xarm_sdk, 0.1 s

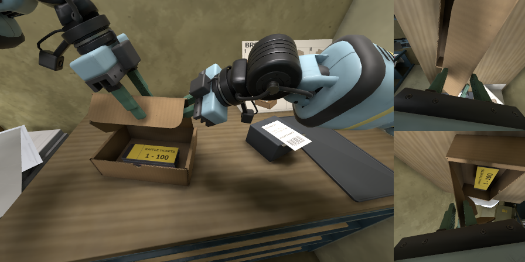R 537 34 170, 39 72 -57, -88 12 -46, 20. L 515 111 199, 9 -34 -94, 99 -8 12, 53. Base. Head -1 40. Camera 236 -1 353, 77 -1 -64, -2 -100 0
right.set_servo_cartesian([537.5, 33.7, 170.3, -141.5, 43.1, -69.0])
right.set_gripper_position(152)
left.set_servo_cartesian([515.0, 111.2, 199.0, 172.6, 19.4, 83.2])
left.set_gripper_position(407)
base.move(0.0, 0.0, 0.0)
head.move(-1.0, 39.8)

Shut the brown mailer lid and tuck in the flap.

right.set_servo_cartesian([533.8, 7.0, 173.9, -142.2, 43.5, -69.7])
right.set_gripper_position(201)
left.set_servo_cartesian([516.2, 111.3, 196.2, 172.8, 19.3, 83.3])
left.set_gripper_position(402)
base.move(0.0, -0.1, 0.0)
head.move(-1.0, 39.7)
